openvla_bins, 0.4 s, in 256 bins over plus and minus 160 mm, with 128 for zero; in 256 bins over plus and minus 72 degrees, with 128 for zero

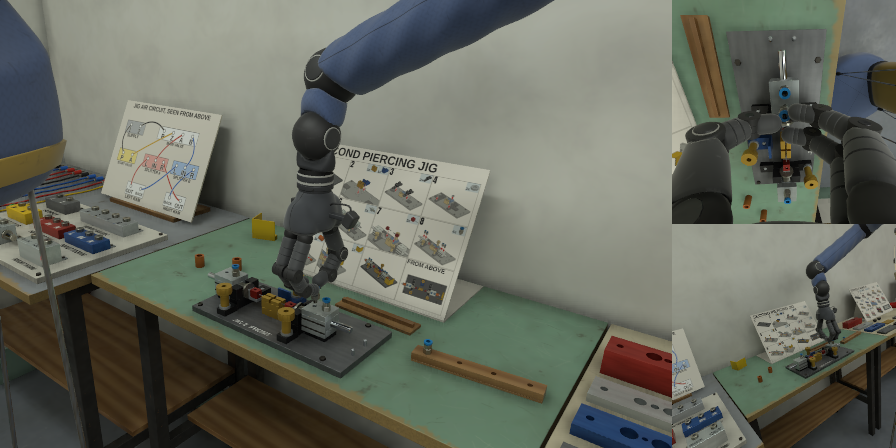R -40 111 955, -4 95 31, -66 21 -72, 3, tips 0 -15 159, 15 14 161, -15 8 158. Base. Camera 521, 2 -94 -34

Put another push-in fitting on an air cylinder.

128 132 129 129 129 127 0 128 128 128 128 128 128 128 128 128 128 128 128
